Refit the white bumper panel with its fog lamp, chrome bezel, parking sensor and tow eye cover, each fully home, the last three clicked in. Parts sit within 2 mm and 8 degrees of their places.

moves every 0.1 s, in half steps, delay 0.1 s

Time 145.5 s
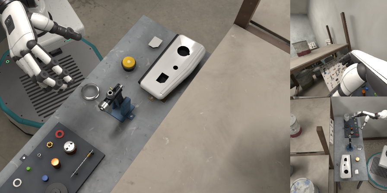C563 R465689376579559485496480402136t521485675i530648677m506649678r482650673l460647646e393669518

hold
Ri499500500m500498500
Ri497500500m500473498r500485502l500497502
Ri494500500m501437479r501441491l502469509
Ri493500499m502423446r502416458l509424494
Rm503445439r503430424l511414454
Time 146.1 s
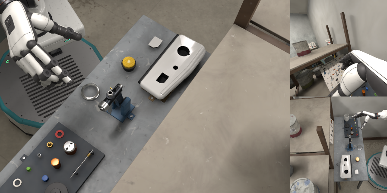C563 R465689376579559485496480402118t521485675i525648677m506600666r483608670l461626654e393669518

Rm502477457r501468434l507445436
Rr501494466l501486451
Rm500498491r501500492l499502478
Ri499501500m500500493r501500497l501501492
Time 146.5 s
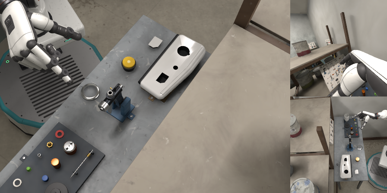C563 R465689376579559485496480402097t521484675i522643678m509562612r485557596l469555591e393669518

R513510506499498504500t500506501i500496500l501500496
R535524515501494511500t500511501i500490500l501500498
R552540526501490517500t500513501i500488500
R563552535500488521500t500513500i500489500
